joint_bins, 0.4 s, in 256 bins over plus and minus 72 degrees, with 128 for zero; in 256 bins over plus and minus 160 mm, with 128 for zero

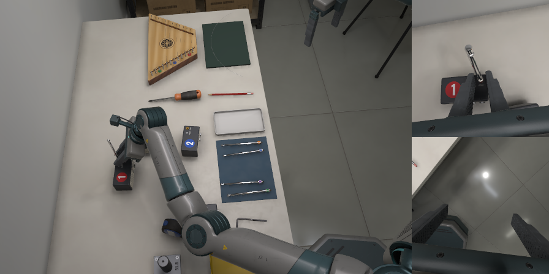R joints 98 39 -83 70 -88 103 -148, 722 -334 212, 0 0 -100, 0 -100 0, 128. L joints 68 27 -45 58 22 -92 -114, 858 454 72, 34 45 -83, 80 -60 1, 23. Torso joints 628. Camera 228 550 1126, 41 -30 -86, -64 -77 -4

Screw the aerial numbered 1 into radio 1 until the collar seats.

128 128 128 128 128 128 128 255 134 119 127 107 122 127 140 45 128
